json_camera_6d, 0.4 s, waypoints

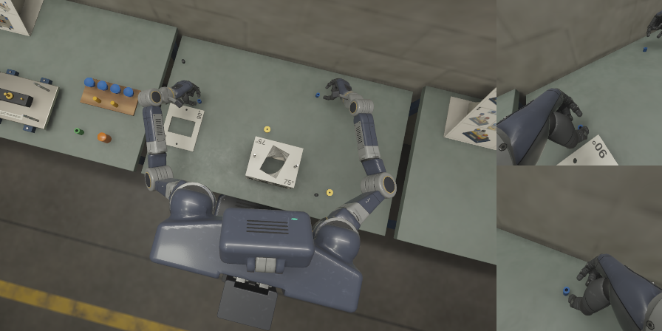R 352 -329 1240, -42 1 91, 23 -97 12, 19, tips 15 23 124, 15 71 125, 6 44 74, -10 40 66, -22 39 60. L -227 -291 1213, 35 26 90, -42 90 -9, 11, tips 15 -28 123, 16 -66 124, 6 -44 73, -10 -40 66, -21 -39 59. Base. Camera 1278, 0 -11 -99
{"right": {"position": [0.352, -0.329, 1.240], "rotation": [-0.878, -0.258, -0.403, 0.230, -0.966, 0.117], "gripper": 0.019, "thumb": [0.015, 0.023, 0.124], "index": [0.015, 0.071, 0.125], "middle": [0.006, 0.044, 0.074], "ring": [-0.010, 0.040, 0.066], "little": [-0.022, 0.039, 0.060]}, "left": {"position": [-0.227, -0.291, 1.213], "rotation": [0.834, 0.347, -0.430, -0.424, 0.901, -0.094], "gripper": 0.011, "thumb": [0.015, -0.028, 0.123], "index": [0.016, -0.066, 0.124], "middle": [0.006, -0.044, 0.073], "ring": [-0.010, -0.040, 0.066], "little": [-0.021, -0.039, 0.059]}, "base": [0.000, 0.000, 0.000]}

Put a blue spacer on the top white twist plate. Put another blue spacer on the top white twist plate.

{"right": {"position": [0.351, -0.332, 1.263], "rotation": [-0.876, -0.275, -0.396, 0.251, -0.961, 0.112], "gripper": 0.020, "thumb": [0.015, 0.023, 0.124], "index": [0.015, 0.070, 0.125], "middle": [0.006, 0.044, 0.073], "ring": [-0.010, 0.040, 0.066], "little": [-0.021, 0.039, 0.060]}, "left": {"position": [-0.254, -0.316, 1.256], "rotation": [0.880, 0.179, -0.440, -0.253, 0.961, -0.115], "gripper": 0.018, "thumb": [0.015, -0.023, 0.124], "index": [0.015, -0.071, 0.125], "middle": [0.006, -0.044, 0.075], "ring": [-0.010, -0.040, 0.067], "little": [-0.021, -0.039, 0.060]}, "base": [0.000, 0.000, 0.000]}
